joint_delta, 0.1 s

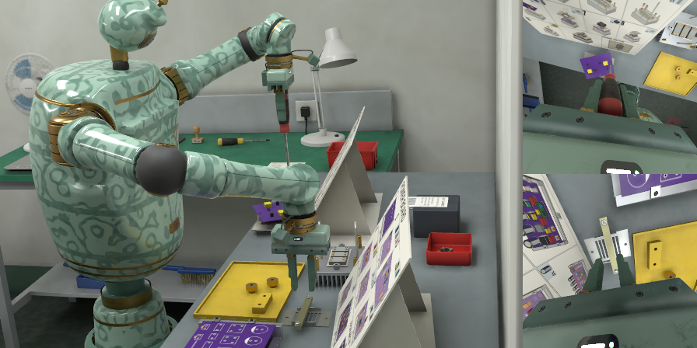R joints 96 39 -108 91 -116 86 -65, 513 -222 78, -1 -1 -100, -100 -4 1, 25. L joints 121 59 -90 123 156 -125 112, 374 252 319, -1 1 -100, 5 -100 -1, 29. Torso joints 334. Base. Camera 873 -1646 754, -28 92 -29, 96 26 -8

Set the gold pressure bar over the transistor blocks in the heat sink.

R464490497479488466513500 L500500500500501500500491 B500500500
